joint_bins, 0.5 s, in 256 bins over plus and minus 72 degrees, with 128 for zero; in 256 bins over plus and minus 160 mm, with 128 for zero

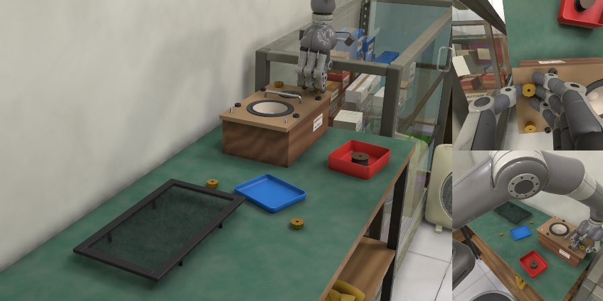R joints 64 55 29 77 -43 66 -119, 523 -461 151, 2 6 -100, 35 93 7, 24, tips 0 -22 176, 30 17 177, 0 25 178, -30 15 177. Torso joints 843. Base. Camera 378 1218 683, 22 -88 -41, -97 -24 -1

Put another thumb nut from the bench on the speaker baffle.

122 122 115 135 145 115 200 15 128 128 128 128 128 128 128 128 128 128 128 128 128 128 128 128
